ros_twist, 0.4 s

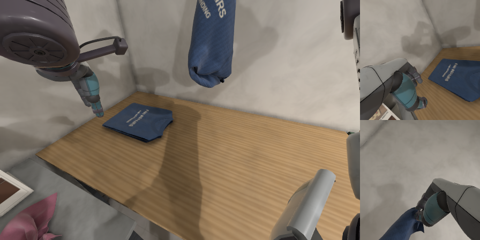R 604 -466 751, 49 -53 -69, 47 -50 73, 0, tips 21 41 153, 28 61 154, 4 60 154. L 655 -19 284, 17 1 -99, -98 -8 -17, 45, tips 21 -25 153, 30 -91 155, 6 -91 155. Base. Head -35 38. Camera 245 -50 474, 65 -45 -61, -57 -82 0

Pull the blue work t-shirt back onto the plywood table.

right_twist: {linear: {x: 0.000, y: 0.000, z: 0.000}, angular: {x: 0.00, y: 0.00, z: 0.00}}
right_gripper: {position: 0.000}
right_thumb: {thumb_x: 0.000, thumb_y: 0.000, thumb_z: 0.000}
right_index: {index_x: 0.000, index_y: 0.000, index_z: 0.000}
right_middle: {middle_x: 0.000, middle_y: 0.000, middle_z: 0.000}
left_twist: {linear: {x: 0.000, y: 0.000, z: 0.000}, angular: {x: 0.00, y: 0.00, z: 0.00}}
left_gripper: {position: 0.046}
left_thumb: {thumb_x: 0.000, thumb_y: 0.000, thumb_z: 0.000}
left_index: {index_x: 0.000, index_y: 0.000, index_z: 0.000}
left_middle: {middle_x: 0.000, middle_y: 0.000, middle_z: 0.000}
cmd_vel: {linear: {x: 0.000, y: 0.000}, angular: {z: 0.000}}
head: {pan: 0.00, tilt: 0.00}
